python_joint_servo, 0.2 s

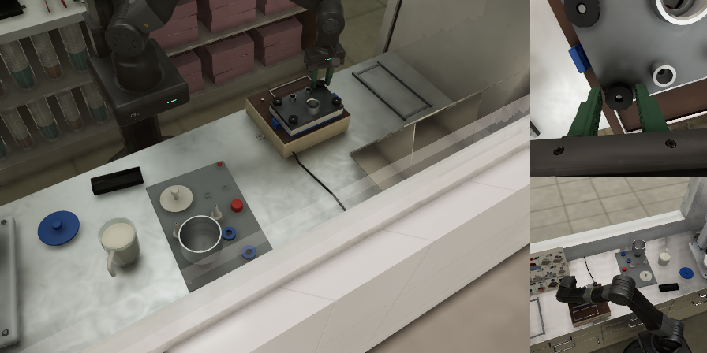R joints -56 47 68 0 63 71, 446 450 132, 1 1 -100, -26 -96 -1, 35. Torso joints 491. Base. Camera 1285 -295 1099, -50 34 -80, 52 85 3
arm.servo_j([-0.972, 0.828, 1.194, -0.002, 1.108, 1.240])
arm.gripper.move(0.035)
torso.move(0.491)
base.move(0.000, 0.000, 0.000)

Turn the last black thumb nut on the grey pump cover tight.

arm.servo_j([-0.970, 0.829, 1.190, 0.003, 1.112, 0.729])
